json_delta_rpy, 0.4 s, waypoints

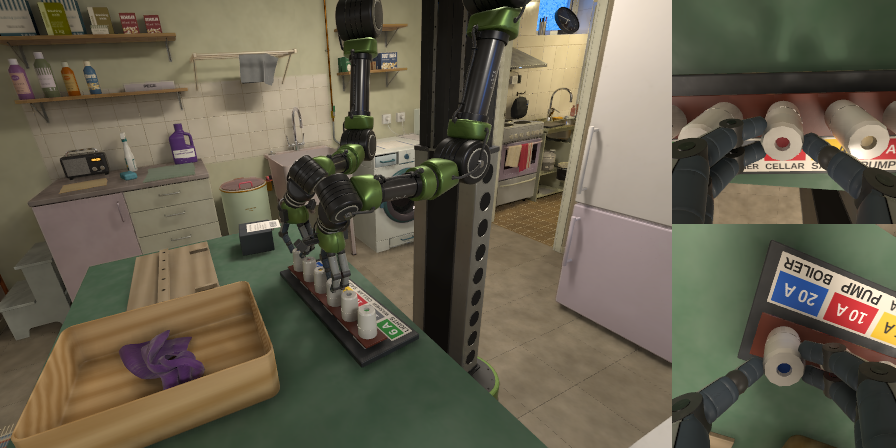R 461 -99 94, 0 2 -100, -29 96 2, 28, tips 0 -25 144, 12 21 146, -12 21 146. L 490 102 93, 0 1 -100, -26 -97 -1, 28, tips 0 23 145, 12 -23 146, -12 -21 146. Base. Camera 902 686 529, -55 -74 -38, -78 62 -7

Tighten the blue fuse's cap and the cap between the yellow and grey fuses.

{"right": {"position": {"x": 0.6, "y": 0.1, "z": 3.0}, "rotation": {"roll": -0.5, "pitch": 0.0, "yaw": 7.9}, "grip": 0.27, "thumb": {"thumb_x": 0.0, "thumb_y": -3.5, "thumb_z": 0.3}, "index": {"index_x": 0.0, "index_y": 1.9, "index_z": 0.1}, "middle": {"middle_x": 0.0, "middle_y": 3.0, "middle_z": 0.2}}, "left": {"position": {"x": 1.7, "y": 0.2, "z": 2.7}, "rotation": {"roll": -0.3, "pitch": 0.3, "yaw": 7.4}, "grip": 0.27, "thumb": {"thumb_x": 0.0, "thumb_y": 4.1, "thumb_z": 0.4}, "index": {"index_x": 0.0, "index_y": -3.4, "index_z": 0.5}, "middle": {"middle_x": 0.0, "middle_y": -3.9, "middle_z": 0.4}}, "base": {"forward": -0.1, "left": 0.1, "turn_left": 0.0}}
